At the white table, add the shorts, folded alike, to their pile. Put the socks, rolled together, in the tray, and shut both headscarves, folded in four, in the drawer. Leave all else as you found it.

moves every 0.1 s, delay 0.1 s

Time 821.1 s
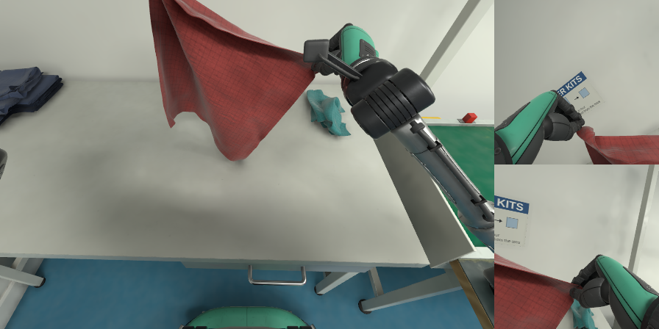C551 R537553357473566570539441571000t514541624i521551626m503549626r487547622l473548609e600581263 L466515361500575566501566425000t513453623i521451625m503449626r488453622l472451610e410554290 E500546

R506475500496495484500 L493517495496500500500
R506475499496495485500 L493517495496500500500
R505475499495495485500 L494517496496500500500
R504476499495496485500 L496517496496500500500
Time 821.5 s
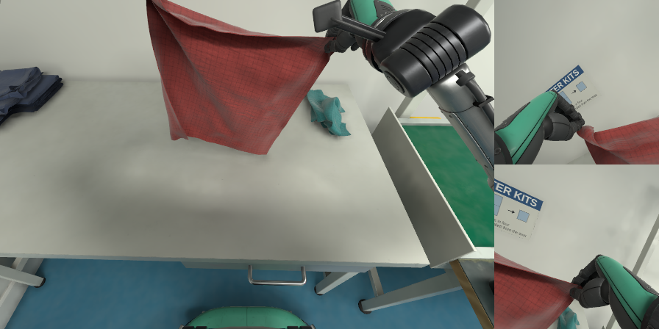C551 R541543357484575564521439576000t514541624i521551626m503549626r487547622l473548609e603572270 L463522359500578562500562422000t513453623i521451625m503449626r488453622l472451610e406558286 E500546

R502477500496496486500 L498516496
R500480500497496488500 L498514496497500501500
R500484500497497491500 L499511497
R500488499498498493500e500486509 L500508498498500500500
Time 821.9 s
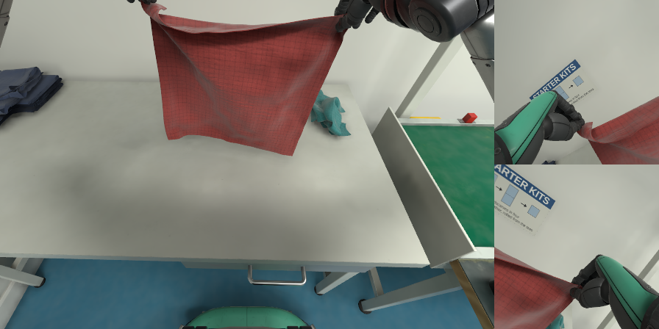C551 R542534357496581559505441581000t514542624i521551626m503549626r487547622l473548609e603563277 L462529357500581559500559419000t513453623i521451625m503449626r488453622l472451610e404561283 E500546

R500493499499499496500 L500505498
L500502499
R500499500
hold
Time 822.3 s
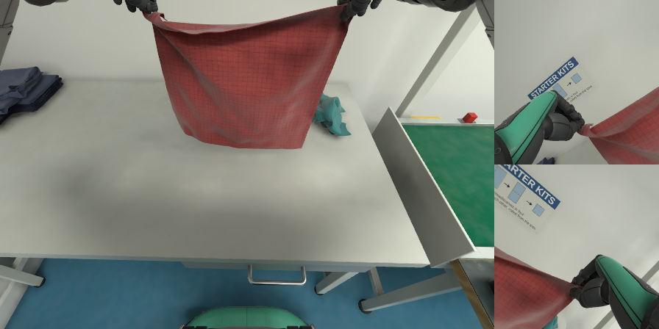C551 R542531356500582557500443582000t514542624i521551626m503549626r487547622l473548609e603559280 L462531356500582557500557418000t513453623i521451625m503449626r488453622l472451610e404562282 E500546

hold
hold
E500496
E500484
